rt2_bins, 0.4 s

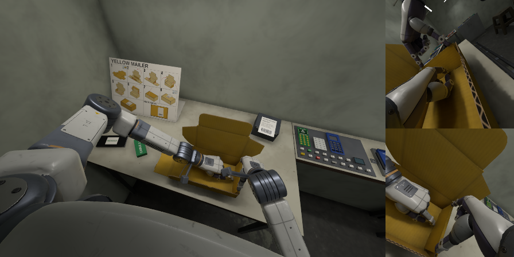R 396 -90 948, 0 5 -100, 100 3 0, 73, tips 16 -13 123, 16 106 124, 6 44 75, -10 40 66, -21 39 60. L 398 -13 849, 5 -35 -94, -14 92 -35, 0, tips 32 -77 95, 28 -108 122, 5 -40 64, -10 -38 58, -22 -38 54. Head 18 52. Camera 120 24 1534, 59 19 -79, 31 -95 0

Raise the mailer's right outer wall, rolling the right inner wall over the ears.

0 128 128 122 128 128 128 65 127 129 128 128 128 128 128 128 128 128 128 128 128 128 128 128 122 131 129 129 132 255 128 128 128 128 130 128 128 128 128 128 128 128 128 128 128 128 128
